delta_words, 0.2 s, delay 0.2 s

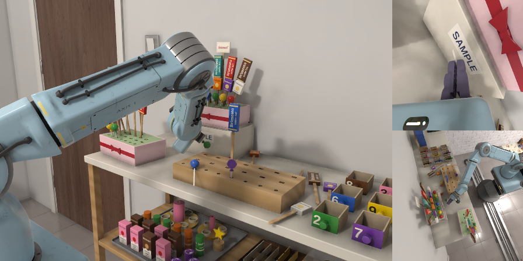R -1 303 1126, 16 42 89, 60 -76 25, 2. Base. Camera 391, 0 25 97, 100 -1 0

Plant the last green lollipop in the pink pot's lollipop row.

R right 1 up 6 away 4 tipaway 4 cw 18 tipright 6 close 2 B500500500
